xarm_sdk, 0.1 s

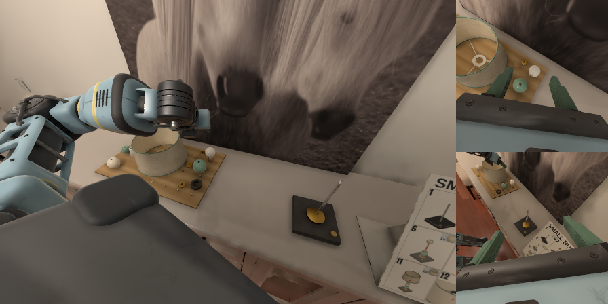R 407 -277 467, 36 75 -56, 93 -22 31, 110. L 447 389 229, 57 40 -71, 58 -81 1, 68. Base. Head 35 41. Camera 148 49 507, 62 44 -65, 58 -82 0
right.set_servo_cartesian([406.5, -276.7, 466.9, 150.9, -50.5, 100.1])
right.set_gripper_position(850)
left.set_servo_cartesian([446.8, 389.5, 228.9, 179.3, -44.4, 36.1])
left.set_gripper_position(522)
base.move(0.0, 0.0, 0.0)
head.move(35.4, 40.8)

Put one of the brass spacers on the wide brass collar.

right.set_servo_cartesian([406.4, -276.5, 467.0, 150.9, -50.4, 100.1])
left.set_servo_cartesian([425.1, 443.0, 228.4, 179.2, -44.4, 43.2])
